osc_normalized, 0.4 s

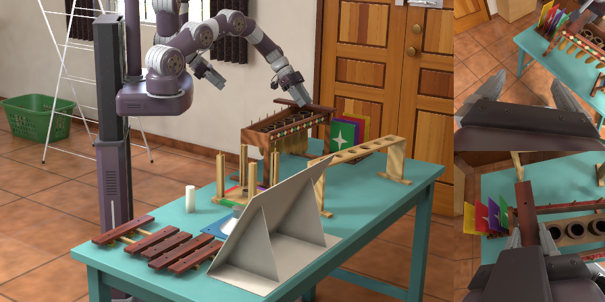R 578 65 239, 51 -43 -74, -63 -78 1, 39. L 267 298 259, 75 -9 -65, -9 -99 4, 94. Base. Camera 181 -2515 926, 4 95 -32, 100 -4 0

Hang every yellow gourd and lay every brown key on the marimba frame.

[0.000, 0.000, -0.058, 0.000, 0.000, 0.000, 0.36, 0.000, 0.000, 0.000, 0.000, 0.000, 0.000, -1.00, 0.000, 0.000, 0.000]
